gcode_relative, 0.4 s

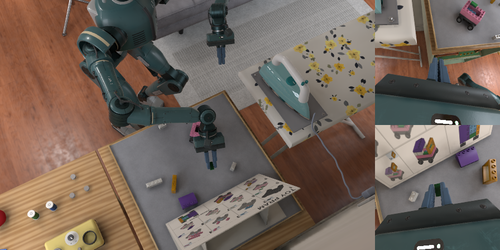R 637 -347 87, 45 -49 -75, -74 -67 0, 15. L 453 71 129, 42 -50 -75, -77 -63 -1, 3. Base. Camera 779 -800 1391, -21 38 -90, 86 51 1

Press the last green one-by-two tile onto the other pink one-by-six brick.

T1 G91 G1 X-25.4 Y40.2 Z15.4 A0.1 B0.0 C16.2 S0.1
T2 G91 G1 X0.0 Y0.0 Z0.0 A0.0 B0.0 C0.0 S6.5
